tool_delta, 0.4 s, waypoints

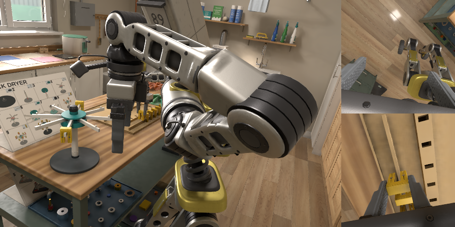R -107 547 1339, 0 100 0, -88 0 47, 35. L -75 243 470, 0 100 0, -4 0 100, 110. Base. Camera 631, 4 37 93, 99 -11 0

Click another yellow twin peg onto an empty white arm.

R558481430500499518490 L500500500 B500500500
